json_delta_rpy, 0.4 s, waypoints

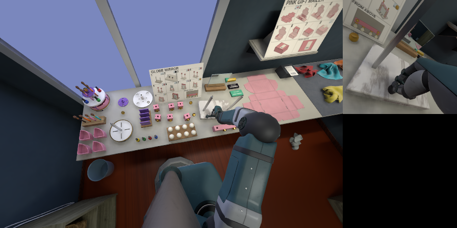R 346 525 61, 1 1 -100, 50 87 1, 0, tips 15 43 124, 24 50 125, 6 49 124. Base. Head 80 67. Camera -52 226 914, 7 39 -92, 99 -17 0

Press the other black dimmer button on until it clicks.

{"arm": {"position": {"x": -18.9, "y": -12.8, "z": 25.8}, "rotation": {"roll": -0.5, "pitch": 0.3, "yaw": 1.0}, "grip": 0.47, "thumb": {"thumb_x": 0.5, "thumb_y": -27.1, "thumb_z": 1.8}, "index": {"index_x": 1.6, "index_y": 29.8, "index_z": 1.9}, "middle": {"middle_x": 1.2, "middle_y": 33.0, "middle_z": 1.9}}, "head": {"pan": -0.1, "tilt": 0.0}}
